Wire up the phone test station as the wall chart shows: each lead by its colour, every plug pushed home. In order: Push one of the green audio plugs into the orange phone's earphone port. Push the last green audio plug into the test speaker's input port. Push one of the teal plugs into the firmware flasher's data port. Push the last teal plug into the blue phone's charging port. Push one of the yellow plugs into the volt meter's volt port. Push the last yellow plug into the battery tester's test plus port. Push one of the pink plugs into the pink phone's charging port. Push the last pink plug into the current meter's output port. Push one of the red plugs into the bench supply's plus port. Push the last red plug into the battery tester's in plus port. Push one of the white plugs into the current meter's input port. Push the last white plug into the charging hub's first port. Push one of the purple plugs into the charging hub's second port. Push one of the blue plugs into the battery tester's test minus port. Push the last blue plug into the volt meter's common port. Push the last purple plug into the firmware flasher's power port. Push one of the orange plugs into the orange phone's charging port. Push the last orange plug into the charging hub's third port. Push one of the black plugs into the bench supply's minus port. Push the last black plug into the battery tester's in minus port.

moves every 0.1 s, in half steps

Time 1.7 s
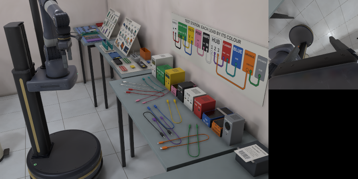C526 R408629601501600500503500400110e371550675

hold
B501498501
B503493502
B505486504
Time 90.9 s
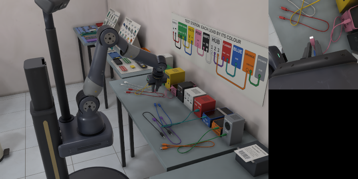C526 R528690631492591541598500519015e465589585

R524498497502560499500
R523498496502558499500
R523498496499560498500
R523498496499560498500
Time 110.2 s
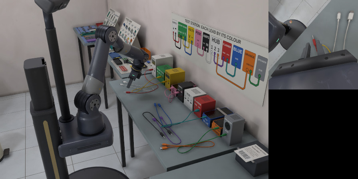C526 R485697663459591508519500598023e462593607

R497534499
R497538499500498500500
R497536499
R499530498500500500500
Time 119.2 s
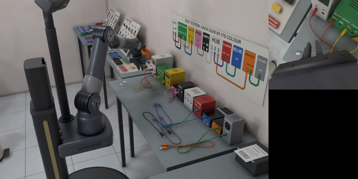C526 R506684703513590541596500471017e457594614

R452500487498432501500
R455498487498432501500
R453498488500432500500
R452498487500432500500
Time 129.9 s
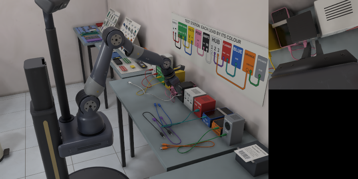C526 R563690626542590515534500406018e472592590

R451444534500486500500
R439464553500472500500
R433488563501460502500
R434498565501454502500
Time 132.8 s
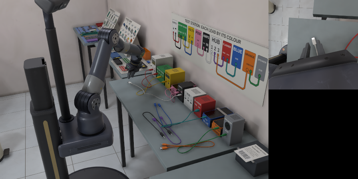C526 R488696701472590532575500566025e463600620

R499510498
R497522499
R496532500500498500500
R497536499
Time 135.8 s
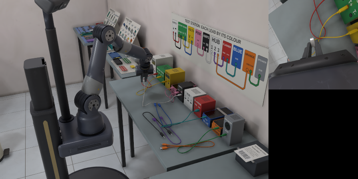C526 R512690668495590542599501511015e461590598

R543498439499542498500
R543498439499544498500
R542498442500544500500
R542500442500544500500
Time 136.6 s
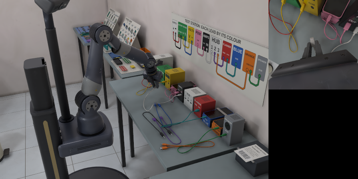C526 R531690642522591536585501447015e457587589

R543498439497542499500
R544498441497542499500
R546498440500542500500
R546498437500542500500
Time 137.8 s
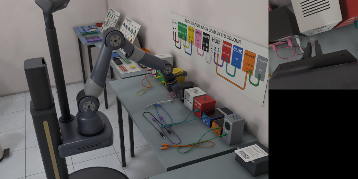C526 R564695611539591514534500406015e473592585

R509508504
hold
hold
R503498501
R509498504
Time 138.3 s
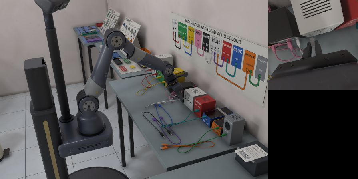C526 R565696612539591514534500406015e474593586

R515498505
R517498506502500499500
R520500507503500493500
R527498510503500489500
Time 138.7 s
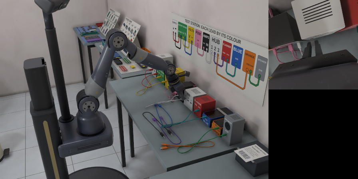C526 R568696613540591514534500406015e477594586

R523498507501500497500
R515496505498500508500
R515496505499500503500
R515498505504500491500
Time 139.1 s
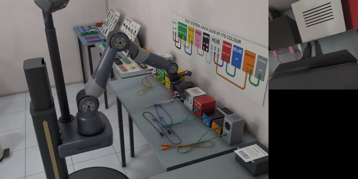C526 R569696613536593513533500406015e479595587

hold
hold
hold
R505498501
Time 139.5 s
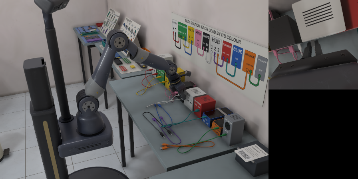C526 R569696613538591514533500406015e478595587

R497498499
R496498498
hold
hold
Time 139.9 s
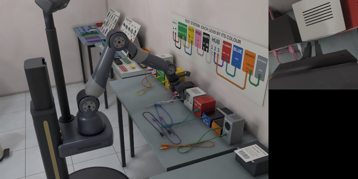C526 R569696613540590514533500406015e477594587

R497498499500500500510
R497498499500500500507
hold
hold
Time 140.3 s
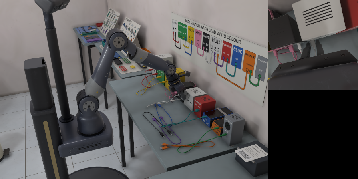C526 R568696613540591514533500406022e477594587

R496490498
R493472497
R481454488500496500500
R463442473500488500500
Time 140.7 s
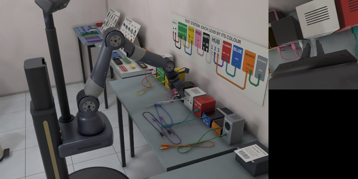C526 R565689611540591515536500407022e473592585

R449450461500472500500
R442474453500454500500
R442494451501442502500
R443500452499436503500
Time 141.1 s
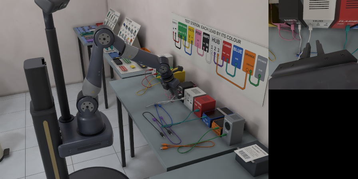C526 R553684601532590529566500425022e462587578

R448500456498434501500
R449500458500434500500
R449500458500434500503
R452500459498434501500
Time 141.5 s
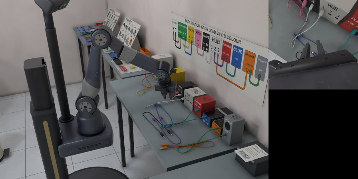C526 R542684592515590540594500465025e461586574

R452500459498434501500
R448502456499432503500
R446502456501436502500
R443504452500438500500
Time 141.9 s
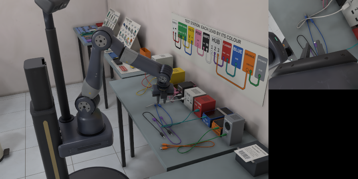C526 R531684583494590543599500514025e462587570

R444520454498448501500
R457544463498468501500
R472554477500484500500
R488544491
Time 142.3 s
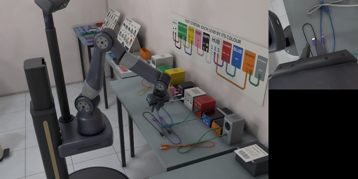C526 R523693576486590540594500535025e465588568

R496526498
R500510500498500501500
hold
hold
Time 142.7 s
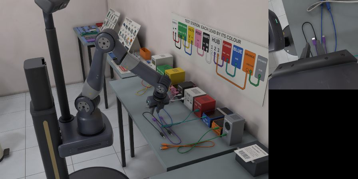C526 R523695576485591540594500535025e467589567

hold
R499510498500502500500
R499522498500504500500
R499532498500508500500
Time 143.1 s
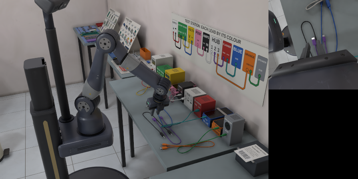C526 R523699576486591540594500533025e468589567

R498536497500508500500
R498534497
R499528498
R500520500
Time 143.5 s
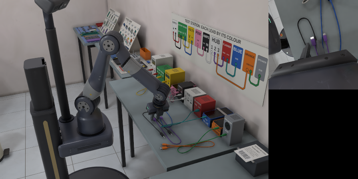C526 R523706575487590540595501530025e472591566

R500510500
R498504501
hold
hold
R500500500500500500475
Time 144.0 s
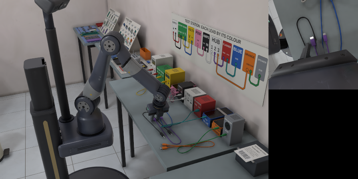C526 R523706575487591540595500530025e473592565

hold
hold
hold
hold
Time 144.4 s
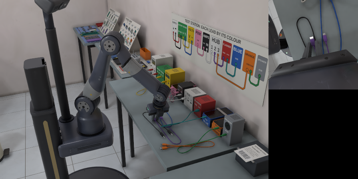C526 R523706576487591540595500530015e473592565

hold
R499486498
R499468498
R503442498
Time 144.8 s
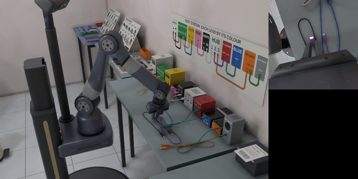C526 R523702575487591540595500530015e471591566

R511424503500504500500
R526438517503518501500
R541462529507532500500
R543484533510542501500
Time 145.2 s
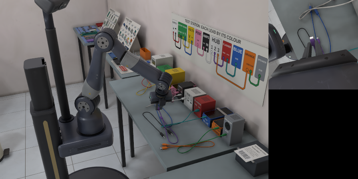C526 R530690579494589545599500514015e466588568

R542494531512550500500
R538500529511552498500
R535500528511554498500
R532500525511552496500
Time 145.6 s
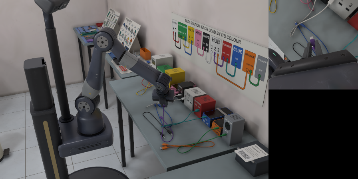C526 R538690586513585551597501474015e465588569

R533498524511552496500
R532498523510552494500
R533498524509554492500
R532498525509554492500
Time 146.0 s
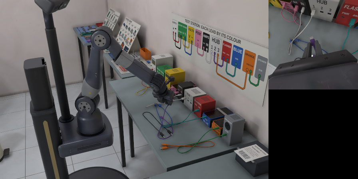C526 R546690591536580547579500439015e461587571

R533498527509554492500
R534500526508552490500
R539500526505550490500
R541502526505550490500
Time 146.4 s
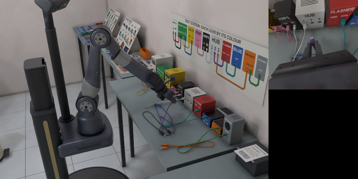C526 R554690597557575533549500413015e460586575

R545508529504546491500
R552518529501528495500
R557526529
R544524518
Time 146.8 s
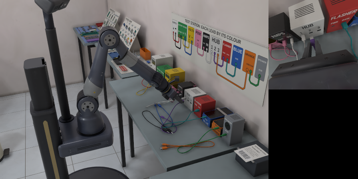C526 R565695603564573523533500406015e468589580

R525514511
R510504505
hold
hold
hold
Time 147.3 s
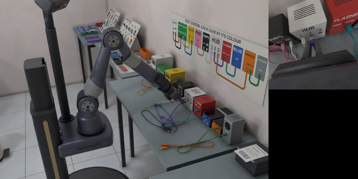C526 R567697604564573523534500406015e472591581

R487498498
R474496499
R454496509499502503500
R440500520499502505500
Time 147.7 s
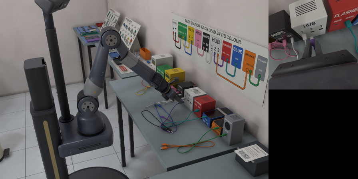C526 R562696605564573523533500406015e468589581

R440502524498500508500
R449504524496500509500
R452506522497500511500
R447506525497500514500
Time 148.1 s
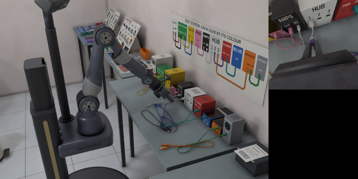C526 R550697610559578521533500406015e461587583

R437506531495500515500
R432506531493500516500
R432506531494500517500
R431506532496500516500
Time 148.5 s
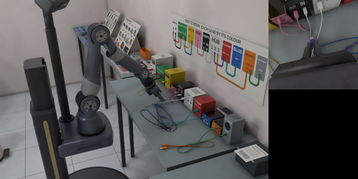C526 R536698617550585517533500406015e454585584

R431508532496500516500
R439514539495500515500
R454522544497500511500
R487528540500500507500
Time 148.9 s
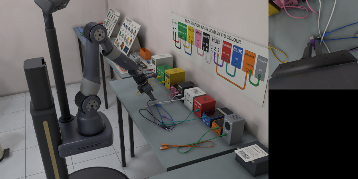C526 R523702626541590514533500406015e451585587

R523530531
R535524519
R523518507500500500513
R515518502
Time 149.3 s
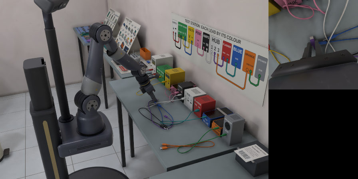C526 R527705630540591513533499405015e458587592

hold
hold
R502500499500500500500
hold
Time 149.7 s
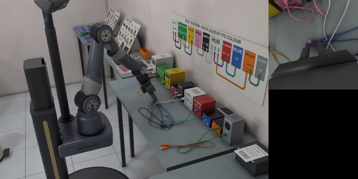C526 R528705631540591512532499405028e458587592

hold
hold
hold
hold
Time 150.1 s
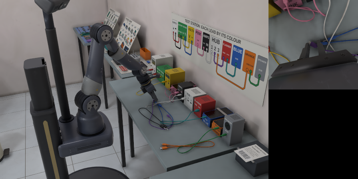C526 R528705631540591513532499405027e458587592

R499496498503490501500
R499490498503478501500
R502482499503464501500
R500480500500454500500
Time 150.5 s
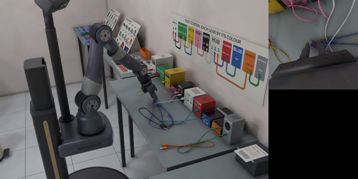C526 R528703631537591520547500412028e457587589

R499480498500446500500
R499480498500438500500
R499476498500434500500
R499476498500438500500
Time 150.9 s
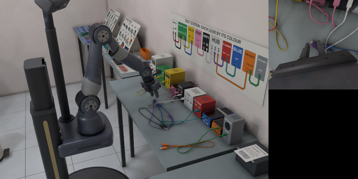C526 R528698631525591534580501440028e457586586

R499482498500450500500
R498492497500466500500
R498498497500480500500
R499500498500492500500
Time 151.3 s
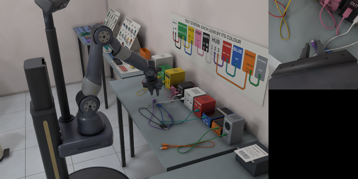C526 R528696630515591540593500464028e459586584

hold
hold
hold
hold
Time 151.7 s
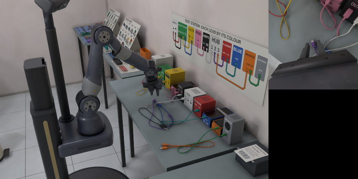C526 R528696630514591540594500465028e459586585

R499510498500496500500
R496522498500492500500
R495534499500490500500
R494536501500490500500
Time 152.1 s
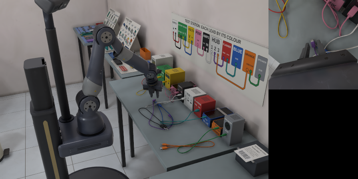C526 R527700630513591540595500470028e462588586

R496536500
R497530499500498500500
R499520498
R499512498
